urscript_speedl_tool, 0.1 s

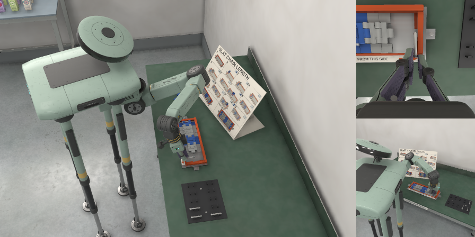R 17 1410 1077, 28 96 3, 13 -1 -99, 8. Base. Camera 2349, 0 73 68, 100 1 0

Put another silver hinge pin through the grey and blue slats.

speedl(in_tool([-0.066, -0.245, -0.011, 0.00, 0.00, 0.00]), a=5)
rq_move(254)
set_base([0.000, 0.000, 0.00])
